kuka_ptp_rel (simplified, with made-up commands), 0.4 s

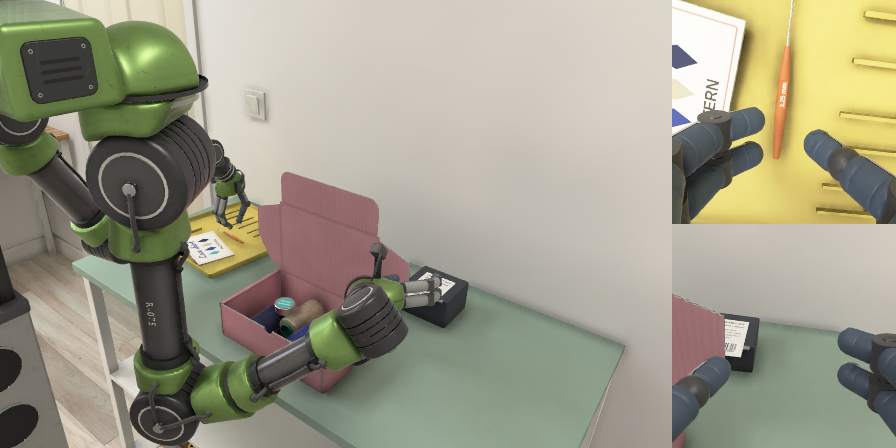R joints 58 -9 137 78 -108 33, 440 -392 1052, 97 -4 -24, 2 -97 24, 64, tips 0 -41 145, 12 40 147, -12 40 147. L joints 12 22 90 11 -74 163, 650 320 863, 0 0 -100, 100 -9 0, 23, tips 0 21 145, 12 -20 146, -12 -20 147. Torso joints 580. Base. Camera -256 -760 1553, 71 55 -45, 62 -78 2

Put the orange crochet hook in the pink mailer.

L: PTP_REL {A1 0.36, A2 -1.09, A3 -5.41, A4 0.99, A5 6.14, A6 -2.26}
L: GRIP(23.8)
